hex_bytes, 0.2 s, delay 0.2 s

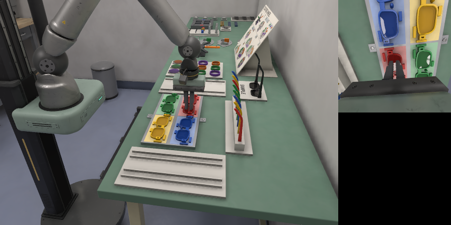R 61 492 865, 0 100 0, -98 0 21, 7. Camera 522, -1 51 86, 100 3 0

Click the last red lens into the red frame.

7FD80084E800800800EC7
